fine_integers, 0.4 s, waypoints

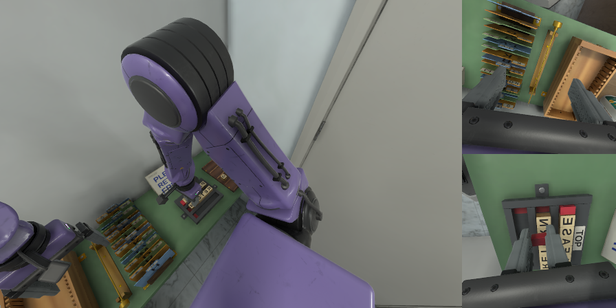R 380 -236 60, 0 -1 -100, 100 -1 0, 23. L 420 59 212, 0 0 -100, 0 100 0, 94. Base. Head -58 46. Camera 93 -68 633, 37 -59 -72, -85 -53 0
38025,-23601,6025,22295,22060,-123,2283,41964,5931,21223,4,31413,11,9400,0,0,0,-10106,8023

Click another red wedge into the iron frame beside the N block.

39417,-20136,5248,23600,20687,11,1283,41978,5897,21214,4,31412,3,9400,9,1,3,-10102,8023
